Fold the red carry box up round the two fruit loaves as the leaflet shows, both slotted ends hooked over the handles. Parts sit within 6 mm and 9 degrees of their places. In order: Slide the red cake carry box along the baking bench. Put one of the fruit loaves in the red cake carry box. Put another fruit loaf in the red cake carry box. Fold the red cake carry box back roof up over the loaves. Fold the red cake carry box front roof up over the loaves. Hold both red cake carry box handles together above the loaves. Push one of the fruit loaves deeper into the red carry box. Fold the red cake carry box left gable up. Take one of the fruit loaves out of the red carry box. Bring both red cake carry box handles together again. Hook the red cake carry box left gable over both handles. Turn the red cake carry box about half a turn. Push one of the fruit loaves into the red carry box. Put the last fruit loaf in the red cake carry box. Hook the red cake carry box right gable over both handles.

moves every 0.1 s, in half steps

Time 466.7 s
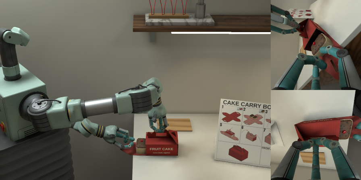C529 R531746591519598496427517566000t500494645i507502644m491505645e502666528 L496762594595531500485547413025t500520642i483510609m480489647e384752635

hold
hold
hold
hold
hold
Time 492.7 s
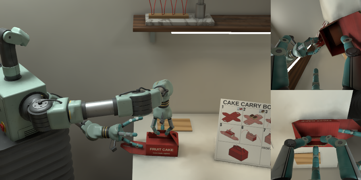C529 R533748591502600500419502559029t500477647i519511646m480511647e502670529 L504752593597488479512599498142t500582647i571459647m429459647e391742646

L500512506
L498510502
L498506500
L496504500
hold
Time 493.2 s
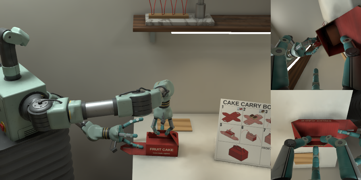C529 R533748591500600500418500557029t500477647i519511646m480511647e502670529 L504754595597488479512599498142t500581647i571459647m429459647e391742646

hold
Lt500502499
hold
Lt500503498
Rt500504500i498499501m504498500 Lt500504498
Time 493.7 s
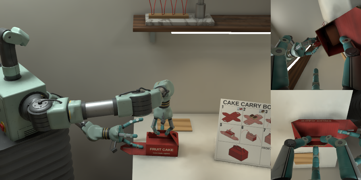C529 R533748591500600500418500557029t500477647i519511646m480511647e502670529 L504755595597488479512599498142t500579648i571459647m429459647e391742646

Rt500506500i497498501m505497500 Lt500505498
Rt500506500i496498501m505497500
Rt500506500i495497500m505497500 Lt500506498
Rt500506500i495497500m505497500
Rt500506500i494497500m506497500
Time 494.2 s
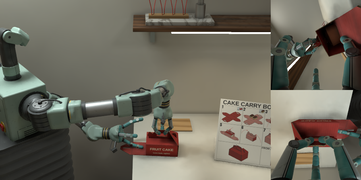C529 R533748591500600500418500557014t500486647i514508647m487507647e502670529 L504754595597488479512599498142t500581647i571459647m429459647e391742646

Rt500506499i494497499m506497499 Lt500505498
Rt500506499i494497499m506497499
Rt500506499i495497499m501500499
Rt500506500i499500500
Rt500506497i493496496m510494495
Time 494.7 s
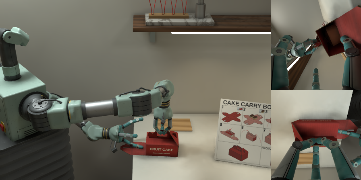C529 R533748591500600500418500557004t500492648i508505647m489507648e502670529 L504754595597487479512599498142t500582647i571459647m429459647e391742646

Rt500511493i486492490m518489489 Lt500505497
Rt500511492i485492490m519489488
Rt500512493i486492491m519489489
hold
Lt500507497
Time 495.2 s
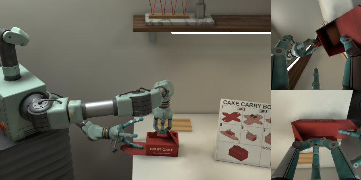C529 R533748591500600500418500557001t500493646i506503645m490505647e502670529 L504754595597487479512599498142t500581647i571459647m429459647e391742646

Ri486493491
hold
hold
R494494500498500496500
R488492501499500492500
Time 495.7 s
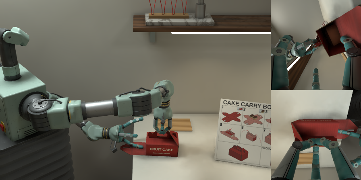C529 R533748591501600500418500557001t500493646i506502645m490505648e502670529 L504754595597487479512599498142t500581646i571459647m429459647e391742646

R480488500497500486500 Lt500507498
R472484502498500480500t500513492i485493490m520490487
R466482501498500476500t500514492i484492490m521489487 Lt500507497
R462480503498500472500t500516491i482491488m523488485
R460482503498500472500t500517490i481490486m525487483
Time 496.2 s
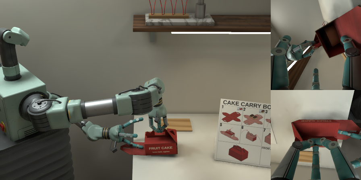C529 R529745591515599499419513557000t500493646i506502645m491505647e502666527 L504754595597487479512599498142t500582647i571459647m429459647e391742646

R458482503498500472500
R462486503498500474500
R468488502498500478500 Lt500506497
R478492500
hold
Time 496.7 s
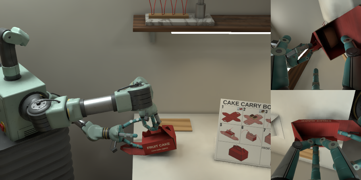C529 R523743592531595498422527557000t500493646i506502645m491505647e502663527 L504754595597487479513599498142t500582646i571459647m429459647e391742646

hold
hold
hold
R492496499500500496500
R486494501499500492500
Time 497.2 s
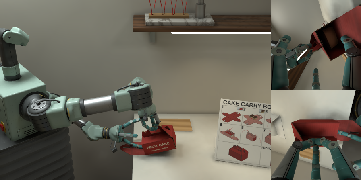C529 R522743592533594498423529557000t500493646i506502645m491505647e502662527 L504754595597487479512599498142t500582646i571459647m429459647e391742646

R470492502498500480500
R452492504497500466500
R437492505497500456500
R437494505497500456500
R472496502499498482500 Lt500505498
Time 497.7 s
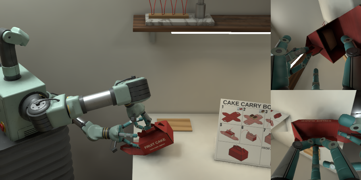C529 R514742593555584496432547556000t500493646i506502645m491505647e500659535 L504754595597487479512599498142t500582646i571459647m429459647e391742646

R512498499501500512500
R546500496501500536500
R557502494503500544500e512522451
R544504495503498536500e507514466 Lt500504498
R526502498502498524500e503510482
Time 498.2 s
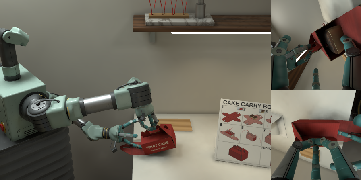C529 R522743592536593497424531556000t500493646i506502645m491505647e501661529 L504754595597488479512599498142t500582647i571459647m429459647e391742646

hold
R502498500 Lt500505498
hold
hold
hold
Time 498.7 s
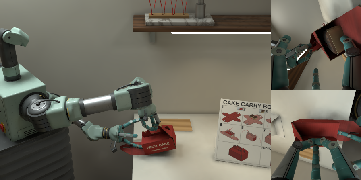C529 R523743592532595498422528556000t500493646i506502645m491505647e502661528 L504754595597488479512599498142t500581647i571459647m429459647e391742646

R506500498499500508500 Lt500504498
R516502499501500516500
R528506498502502524500
R530508498504500526500 L496498500
R528508498502500524500 L494492500
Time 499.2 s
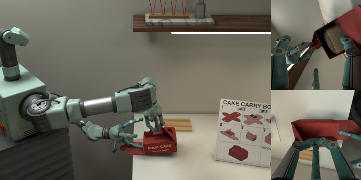C529 R526744592522598498420519557000t500493646i506502645m491505647e502664527 L504754595597488479512599498142t500581647i571459647m429459647e391742646

R524506498502500520500 L490484497498498498500
R516504499501500516500 L484470495498496496500
R508502499501500510500 L481458491499494492500t500502499
R502498500 L481448489499492488500t500498501
R498496500500500502500 L485448485497490486500
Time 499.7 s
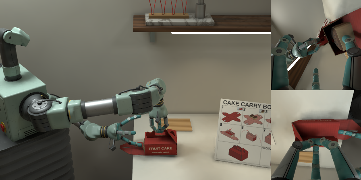C529 R530746591511599499418509557000t500493646i506502645m491505647e502667527 L502749594597484482515599497142t500585645i571459647m429459647e389744646

R498494500 L493456485497490486500t500497502
L501468486499492488500
L503482492501494492500t500499500
hold
hold
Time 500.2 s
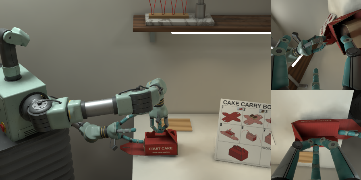C529 R530746591510600499418509557000t500493646i506502645m491505647e502667527 L502743591597477487523597498142t500582646i571459647m429459647e390746642

hold
hold
L500496498
L506494496498498500500
L517494493500496500500e523490486
L525494494
